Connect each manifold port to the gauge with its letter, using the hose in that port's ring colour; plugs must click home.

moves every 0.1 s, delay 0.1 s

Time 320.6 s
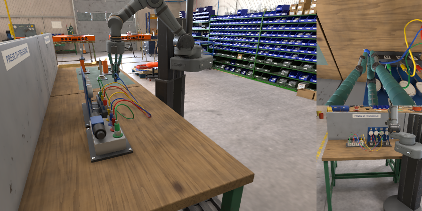C521 R436567541490599504590510457011e494467550

R469499484479505498500
R473505485479505498500
R477510487480504499500
R482515490480504499500
R487517493480505498500
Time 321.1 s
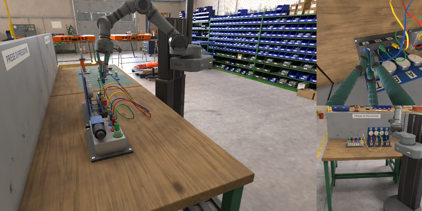C521 R421568533494595469586490450011e479473561

R492515497482504498500
R497512499485503499500
R500508499490503499500
R500503499494502499500
R500501500
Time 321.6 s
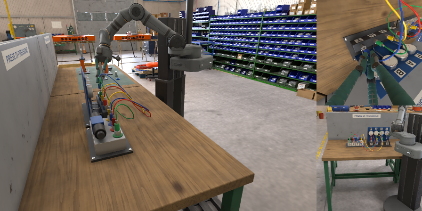C521 R417574531493582444582473450011e471481570

hold
hold
hold
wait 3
R500502499
R500503498501501500500
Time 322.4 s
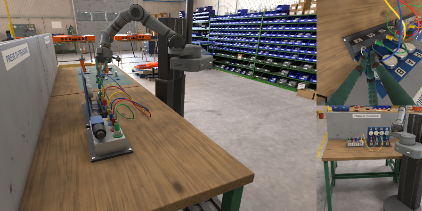C521 R417574531493581442582471450011e471482571

R500504497
R499504497
R498504498
R498504498
R500505499
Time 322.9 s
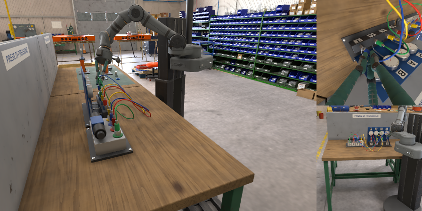C521 R416576529493582443581472449011e470483570

R501506500
R501506501
R501506500
R501506500
hold
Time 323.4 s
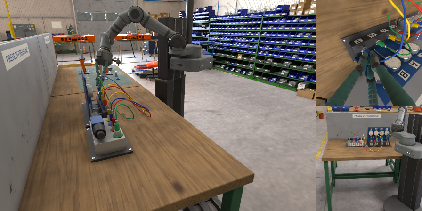C521 R416578529492581442581472449011e469484570

hold
R501505500
R501508500
R501512500
R501516500
R501518500
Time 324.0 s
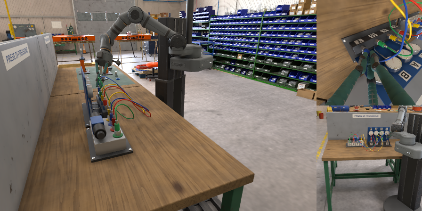C521 R416580529492581442581472449011e469485570

R501517500
hold
hold
R502511500
R502506500
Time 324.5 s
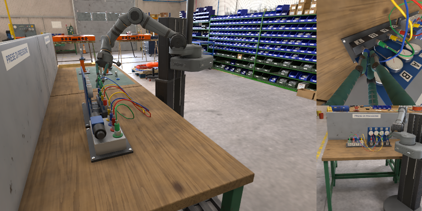C521 R416581530491580440581471450011e468486571

R502501500
R502497500
R502496500
hold
hold
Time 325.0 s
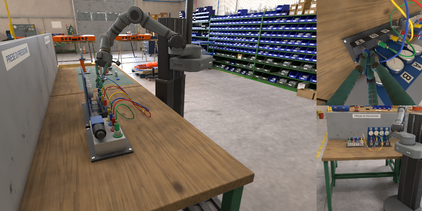C521 R416581529492582443581472449011e469485570

R501496500499499500515
hold
hold
hold
hold
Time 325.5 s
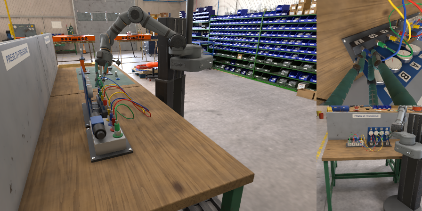C521 R416579529493582443582472450026e469484570

hold
R501497503500500500510
R502491507
R504483513
R507475518
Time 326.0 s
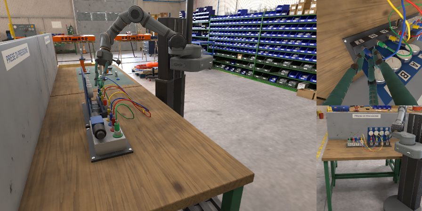C521 R417578531493582443582472450032e470483571

R512471522
R516468524
R520468525
R523469526
R524472524
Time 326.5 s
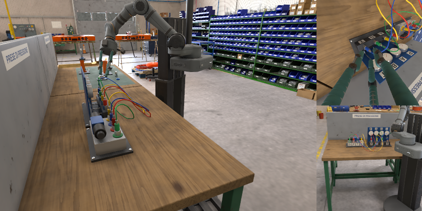C521 R423562543492582443582473449036e479472576

R523476521e523487505
R519482515e517491503
R514488510
R507493506
R503498503
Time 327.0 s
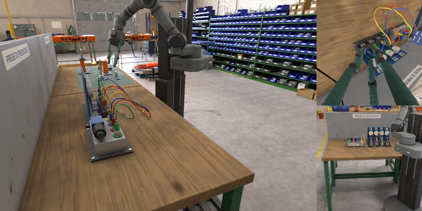C521 R434551553492582443582473449036e490464579

hold
hold
hold
hold
hold
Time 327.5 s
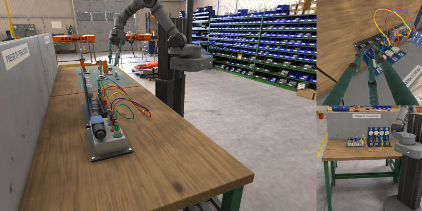C521 R435550553493582443582472450036e490464580

hold
hold
hold
hold
hold
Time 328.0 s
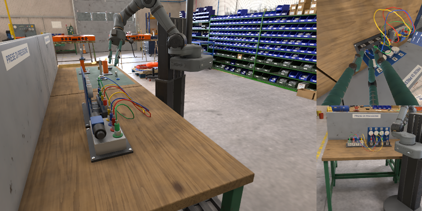C521 R435550553493582443582472450036e490464580

done
